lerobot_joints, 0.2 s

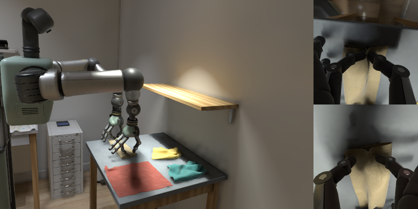R joints 98 13 -114 93 -68 9 -15, 506 -44 33, -5 -1 -100, -100 -8 5, 35, tips 0 -27 145, 23 103 129, 0 25 146, -23 103 129. L joints 101 34 -120 108 -65 2 -14, 484 181 26, -2 0 -100, 100 8 -2, 0, tips 0 11 143, 23 -78 145, 0 -7 143, -23 -78 145. Torso joints 702. Base. Camera 135 -1128 560, 42 88 -22, 91 -42 7
{"right_j1.pos": 97.8, "right_j2.pos": 12.9, "right_j3.pos": -114.5, "right_j4.pos": 92.5, "right_j5.pos": -67.8, "right_j6.pos": 9.1, "right_j7.pos": -15.2, "right_grip.pos": 28, "right_thumb_x.pos": 0.0, "right_thumb_y.pos": -27.1, "right_thumb_z.pos": 144.8, "right_index_x.pos": 23.0, "right_index_y.pos": 102.6, "right_index_z.pos": 129.2, "right_middle_x.pos": 0.0, "right_middle_y.pos": 25.4, "right_middle_z.pos": 146.3, "right_ring_x.pos": -23.0, "right_ring_y.pos": 102.8, "right_ring_z.pos": 128.9, "left_j1.pos": 100.7, "left_j2.pos": 34.1, "left_j3.pos": -120.0, "left_j4.pos": 107.5, "left_j5.pos": -65.1, "left_j6.pos": 2.4, "left_j7.pos": -13.8, "left_grip.pos": 0, "left_thumb_x.pos": 0.0, "left_thumb_y.pos": 11.4, "left_thumb_z.pos": 143.0, "left_index_x.pos": 23.0, "left_index_y.pos": -77.8, "left_index_z.pos": 144.8, "left_middle_x.pos": 0.0, "left_middle_y.pos": -6.7, "left_middle_z.pos": 142.8, "left_ring_x.pos": -23.0, "left_ring_y.pos": -77.8, "left_ring_z.pos": 145.1, "t1.pos": 702.0, "forward.pos": 0.0, "left.pos": 0.0, "turn_left.pos": 0.0}

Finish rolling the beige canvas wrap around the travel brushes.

{"right_j1.pos": 97.5, "right_j2.pos": 12.6, "right_j3.pos": -114.6, "right_j4.pos": 91.6, "right_j5.pos": -67.9, "right_j6.pos": 9.9, "right_j7.pos": -16.1, "right_grip.pos": 27, "right_thumb_x.pos": 0.0, "right_thumb_y.pos": -27.2, "right_thumb_z.pos": 144.6, "right_index_x.pos": 23.0, "right_index_y.pos": 102.4, "right_index_z.pos": 129.5, "right_middle_x.pos": 0.0, "right_middle_y.pos": 25.4, "right_middle_z.pos": 146.4, "right_ring_x.pos": -23.0, "right_ring_y.pos": 102.0, "right_ring_z.pos": 129.3, "left_j1.pos": 100.6, "left_j2.pos": 34.0, "left_j3.pos": -120.0, "left_j4.pos": 107.3, "left_j5.pos": -65.1, "left_j6.pos": 2.4, "left_j7.pos": -14.0, "left_grip.pos": 0, "left_thumb_x.pos": 0.0, "left_thumb_y.pos": -9.0, "left_thumb_z.pos": 132.5, "left_index_x.pos": 23.0, "left_index_y.pos": -77.4, "left_index_z.pos": 145.0, "left_middle_x.pos": 0.0, "left_middle_y.pos": 21.4, "left_middle_z.pos": 125.6, "left_ring_x.pos": -23.0, "left_ring_y.pos": -77.4, "left_ring_z.pos": 145.2, "t1.pos": 702.0, "forward.pos": 0.1, "left.pos": 0.1, "turn_left.pos": 0.0}
